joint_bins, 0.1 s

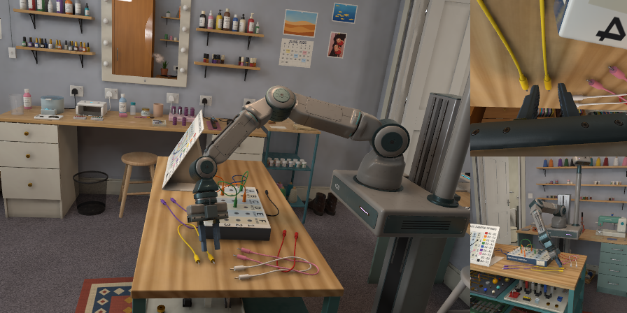R joints 20 75 46 75 -20 48 91, 639 171 836, -12 49 -86, -97 -23 0, 28. Torso joints 589. Base. Camera 774 1093 1393, -18 -94 -29, -98 16 9

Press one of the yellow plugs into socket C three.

127 131 128 125 128 129 125 65 128 128 128 128
